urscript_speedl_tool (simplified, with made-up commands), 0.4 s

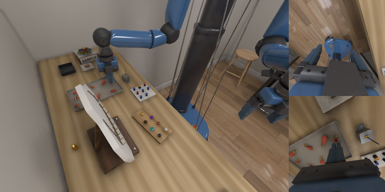R -160 471 542, 0 100 0, 94 0 34, 3. L 426 387 268, 0 100 0, -99 0 13, 94. Base. Camera 509, 3 74 67, 100 -4 0

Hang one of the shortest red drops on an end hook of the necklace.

right: speedl(in_tool([0.014, -0.002, 0.025, 0.01, 0.02, -0.02]), a=5)
right: rq_move(201)
left: speedl(in_tool([0.000, 0.000, 0.000, 0.00, 0.00, 0.00]), a=5)
left: rq_move(0)
set_base([0.000, 0.000, 0.000])
